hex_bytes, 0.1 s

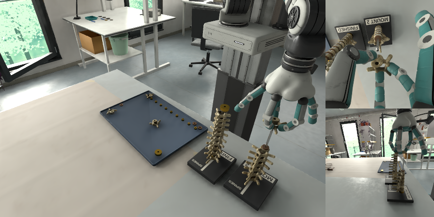R 285 350 422, 0 100 -1, -30 -1 -95, 29, tips 0 -22 146, 90 -29 145, 13 18 146, -13 19 146, -94 -30 144. Base. Camera 626, -1 59 81, 100 2 0

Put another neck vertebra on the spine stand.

8107F083F801800834E98800800800800800800800800800800800800800800800800800800
